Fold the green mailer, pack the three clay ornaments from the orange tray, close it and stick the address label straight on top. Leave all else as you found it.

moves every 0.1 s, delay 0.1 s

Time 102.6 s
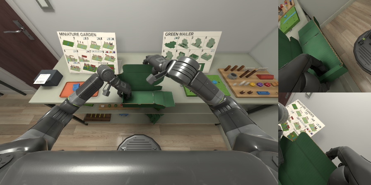C558 R509594337484593534461463584083t515498624i523596625m506596625r490541566l478539559e591601285 L469642326479598500402479500004t515462622i523443624m506442623r490457556l478458551e401611279 E500555

hold
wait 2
L498499499501500494500t503479491i498513495m501510495r500500499
L497500498501501490500t502483493i498511496m501508496
L496502498500501492500t501486495i498510496m500507497
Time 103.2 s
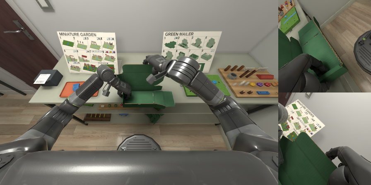C558 R509594337484593534461463584083t515498624i523596625m506596625r490541566l478539559e591601285 L469642326485599500401485500004t515462623i523443624m506442623r490457556l478458551e399611277 E500555

L498505498t501488496m499506497
L498508498t501490497i499509497m499505498
L498511499t501491497
L497513499i499507498m500504499
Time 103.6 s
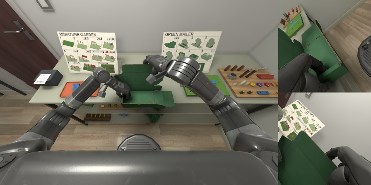C558 R509594338484593534461463584083t515498624i523596625m506596625r490541566l478539559e591601285 L469643326490600501401490501005t515463623i523443624m506443623r490457555l478458551e398612276 E500555

L496515498t502488496i499504499m500503500
L495516498m500502500
L496515498t501488496
hold
